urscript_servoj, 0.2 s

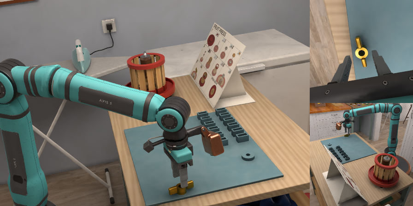R joints 24 -1 105 0 76 -40, 593 -241 62, 0 0 -100, -26 96 0, 48. Base. Camera 486 -1265 820, 5 90 -43, 99 -11 -11
servoj([0.4254, -0.0128, 1.8259, 0.0018, 1.3242, -0.6927])
rq_move(143)
set_base([0.000, 0.000, 0.0000])

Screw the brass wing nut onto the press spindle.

servoj([0.4241, -0.0080, 1.8463, 0.0021, 1.2998, -0.6916])
